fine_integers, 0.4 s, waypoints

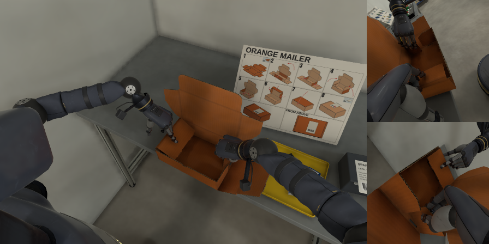R 547 -79 913, 36 6 -93, -11 99 2, 0, tips 17 40 123, 21 54 126, 3 48 124, -12 43 120, -28 49 109. L 500 166 934, -9 0 -100, -16 99 1, 66, tips 15 7 124, 14 -104 124, 6 -44 74, -10 -40 66, -21 -39 60. Base. Camera 111 -223 1675, 51 37 -78, 51 -86 -7
54731,-7920,91294,-1501,27676,515,0,1717,4048,12293,2091,5359,12632,280,4793,12395,-1228,4340,12035,-2788,4889,10917,49976,16573,93376,2532,-30412,-106,6600,1546,728,12417,1408,-10368,12412,626,-4374,7416,-980,-4040,6602,-2135,-3883,5966,0,0,0

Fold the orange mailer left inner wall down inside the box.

54657,-8120,89647,-1590,27900,388,0,1991,7133,10644,1887,3051,11519,436,4129,12049,-1133,4140,11883,-2781,4886,10917,50332,16068,92710,908,-31226,-681,6552,1551,737,12414,1696,-10665,12259,627,-4376,7427,-985,-4043,6519,-2065,-3891,5912,-3,0,5
